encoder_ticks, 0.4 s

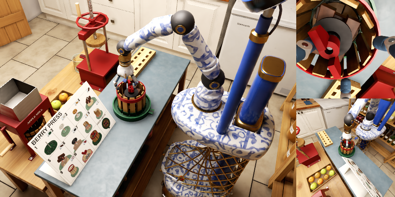R joints -23 26 -14 107 8 47 8, 496 89 187, 2 0 -100, 100 -5 2, 85, tips 0 -50 146, 44 25 147, -44 25 147. Torso joints 578. Base. Camera -30 946 1164, 28 -61 -74, -90 -43 1
1781,2343,1883,3263,2138,2588,2139,85,0,-50,146,44,25,147,-44,25,147,578,0,0,2048

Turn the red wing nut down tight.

1775,2390,1891,3185,2144,2621,2158,77,0,-53,146,45,25,147,-44,25,147,578,0,0,2048
